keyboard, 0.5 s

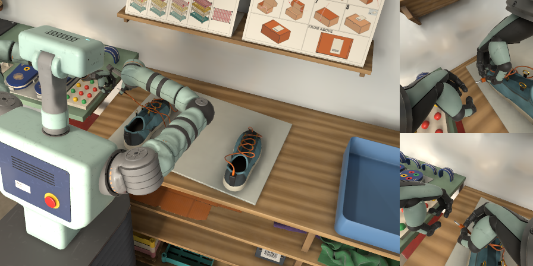R -246 965 1199, -51 86 2, 37 20 91, 0, tips 14 31 90, 16 45 92, 6 38 53. L -292 973 1214, 35 93 -14, -40 1 -92, 5, tips 14 -27 90, 15 -53 92, 6 -36 62. Base. Camera 1123, 4 70 72, 100 -5 0

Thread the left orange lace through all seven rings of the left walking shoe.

R> a4 r84 s7 i13 e2 j15 L> d1 r1 x1
